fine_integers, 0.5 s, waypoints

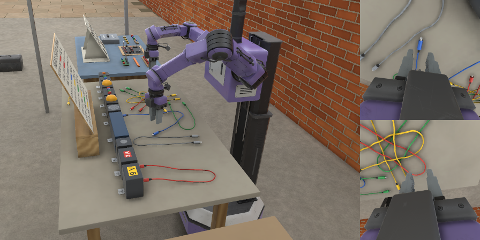R 382 -340 946, 0 0 -100, 3 -100 0, 30. L 464 136 882, 0 0 -100, 52 -86 0, 30. Base. Camera 744 1380 1569, -27 -84 -47, -96 28 5
38171,-33956,94553,-31398,-485,-72,3000,46421,13647,88208,30234,8446,-17,2987,0,0,0

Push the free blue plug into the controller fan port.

38170,-33947,94555,-31399,-484,-72,3000,45834,13306,81394,30321,8331,85,2987,4,0,-1
